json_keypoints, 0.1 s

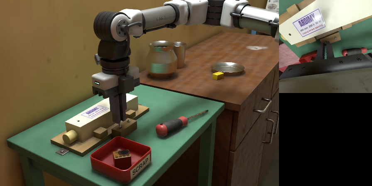R 677 257 835, -1 0 -100, -17 -99 0, 8. Base. Camera 243 770 1179, 54 -75 -39, -82 -57 -3
{"arm": {"points": [678.3, 257.0, 955.3, 679.1, 270.8, 835.3, 674.4, 243.2, 835.4]}, "base": [0.0, 0.0, 0.000]}

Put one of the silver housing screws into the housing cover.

{"arm": {"points": [678.6, 257.2, 976.3, 679.2, 270.5, 856.2, 674.6, 243.8, 856.3]}}
